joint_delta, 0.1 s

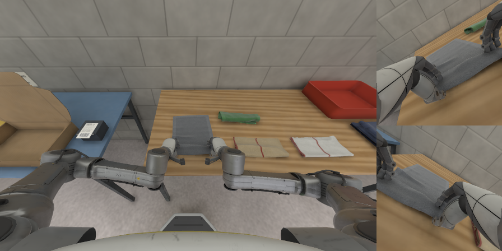R joints 27 47 -74 132 -10 -79 91, 481 -119 36, 18 14 -97, 98 1 18, 28, tips 15 28 135, 25 73 136, 6 73 135, -11 74 132. L joints 40 43 -87 130 -7 -85 102, 475 65 35, 15 -15 -98, -99 2 -15, 26, tips 16 -32 134, 25 -77 136, 7 -71 135, -11 -72 131. Torso joints 747. Base. Head 0 49. Camera 132 0 643, 66 0 -75, 0 -100 0

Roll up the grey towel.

R492497497486489514504499t500501499i500500500m500499500r500500500 L498498489485491512509502t500503500i500503500m500499500r500500500 B500500500
